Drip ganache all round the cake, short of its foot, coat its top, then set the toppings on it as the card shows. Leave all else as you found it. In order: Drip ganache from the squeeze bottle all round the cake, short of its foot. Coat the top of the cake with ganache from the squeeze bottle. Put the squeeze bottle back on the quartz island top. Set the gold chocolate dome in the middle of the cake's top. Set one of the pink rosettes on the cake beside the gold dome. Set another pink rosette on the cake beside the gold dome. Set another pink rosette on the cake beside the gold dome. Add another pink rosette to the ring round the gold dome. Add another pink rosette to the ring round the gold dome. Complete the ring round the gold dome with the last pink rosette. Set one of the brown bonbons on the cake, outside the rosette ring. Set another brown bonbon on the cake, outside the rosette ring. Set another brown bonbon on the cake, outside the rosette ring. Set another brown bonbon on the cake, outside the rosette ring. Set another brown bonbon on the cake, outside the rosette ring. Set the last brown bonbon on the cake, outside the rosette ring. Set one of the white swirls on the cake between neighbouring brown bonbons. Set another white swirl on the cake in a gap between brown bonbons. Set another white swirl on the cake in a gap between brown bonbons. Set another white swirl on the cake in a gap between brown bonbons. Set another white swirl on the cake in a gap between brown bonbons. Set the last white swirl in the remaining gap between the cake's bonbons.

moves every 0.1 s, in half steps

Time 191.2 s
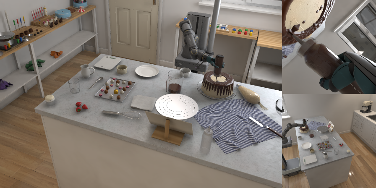C535 R637731667528504404596500528023t513522603i517561603m504554604e589699776

R462498552
R471498557
R479498560
R488498562
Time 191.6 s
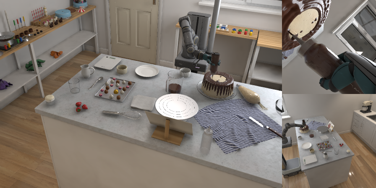C535 R632731676528504404596500528023t513522603i517561603m504554604e588694783

R499498562
R508500562
R517500558
R524500553
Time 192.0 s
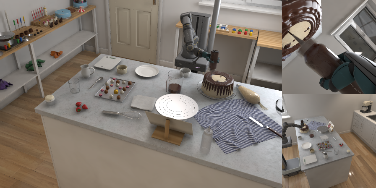C535 R634731685528504404596500528023t513522603i517561603m504554604e591689791

R532498547
R540498541
R545498532
R550500524
